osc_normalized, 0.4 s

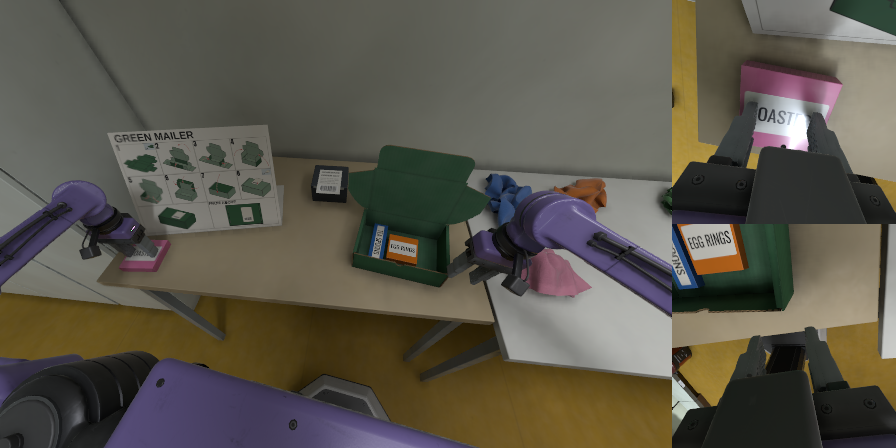R 431 -202 128, -1 24 -97, 4 -97 -24, 44. L 352 638 34, 0 0 -100, 22 -98 0, 56. Base. Head 13 52. Camera 124 17 619, 60 14 -78, 23 -97 0

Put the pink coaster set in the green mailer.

[0.000, 0.000, 0.000, 0.000, 0.000, 0.000, 0.06, 0.067, -0.331, 0.001, 0.000, 0.000, 0.000, -0.19, 0.000, 0.000, 0.000, 0.000, 0.000]
